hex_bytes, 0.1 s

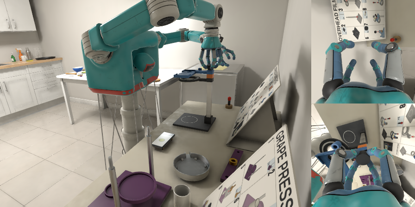R 238 148 867, 1 100 1, 4 1 -100, 27, tips 0 -21 123, 20 0 123, 0 19 123, -20 0 122. L 403 168 1114, 41 59 -69, -89 43 -15, 56, tips 0 34 123, 35 0 123, 0 -35 123, -35 0 123. Base. Camera 441, -2 34 94, 100 6 0

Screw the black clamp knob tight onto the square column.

7FC7FD8017FE806A93E8B8008008008008008008008008008008008008008008008008008008EB800800800800800800800800800800800800800800800
